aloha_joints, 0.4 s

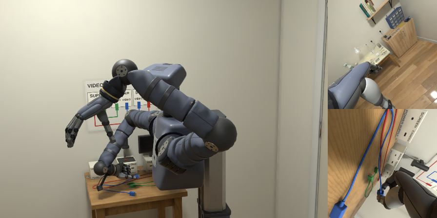R joints 75 72 -122 104 70 -114 95, 196 -505 66, -93 -3 -36, 10 -98 -17, 1, tips 15 36 124, 16 57 125, 6 45 63, -10 43 56, -22 42 51. L joints 35 120 9 108 121 -86 20, 337 402 548, 0 0 -100, -100 0 0, 96, tips 15 12 123, 21 -106 124, 4 -106 125, -13 -107 122, -28 -104 102. Torso joints 723. Base. Camera 254 1545 880, -11 -97 -21, -99 12 -3
[0.611, 2.101, 0.153, 1.892, 2.106, -1.502, 0.354, 1.00, 0.015, 0.012, 0.123, 0.021, -0.106, 0.124, 0.004, -0.106, 0.125, -0.013, -0.107, 0.122, -0.028, -0.104, 0.102, 1.315, 1.254, -2.131, 1.820, 1.214, -1.998, 1.656, 0.01, 0.015, 0.036, 0.124, 0.016, 0.057, 0.125, 0.006, 0.045, 0.063, -0.010, 0.043, 0.056, -0.022, 0.042, 0.051, 0.723, 0.000, 0.000, 0.000]

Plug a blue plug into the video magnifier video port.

[0.611, 2.101, 0.153, 1.893, 2.107, -1.502, 0.354, 1.00, 0.015, 0.012, 0.123, 0.021, -0.106, 0.124, 0.004, -0.106, 0.125, -0.013, -0.107, 0.122, -0.028, -0.104, 0.102, 1.332, 1.284, -2.168, 1.818, 1.091, -1.946, 1.299, 0.00, 0.017, 0.048, 0.120, 0.018, 0.046, 0.121, 0.006, 0.045, 0.063, -0.011, 0.043, 0.056, -0.022, 0.042, 0.051, 0.723, 0.000, 0.000, 0.000]
